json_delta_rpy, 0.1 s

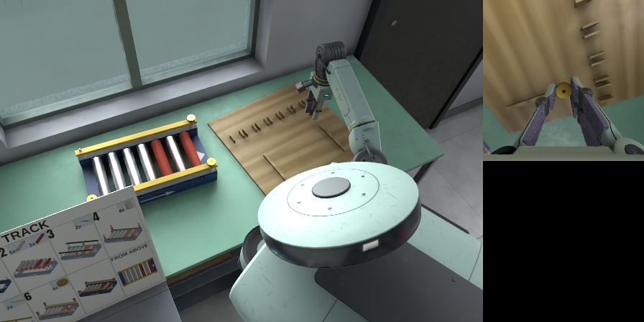R 428 -566 68, 1 0 -100, 78 -62 0, 24. Base. Camera 92 360 1083, 32 -49 -81, -79 -61 5

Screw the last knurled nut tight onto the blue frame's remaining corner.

{"arm": {"position": {"x": 4.3, "y": 5.3, "z": 15.4}, "rotation": {"roll": 0.0, "pitch": 0.0, "yaw": 1.0}, "grip": 0.11}}
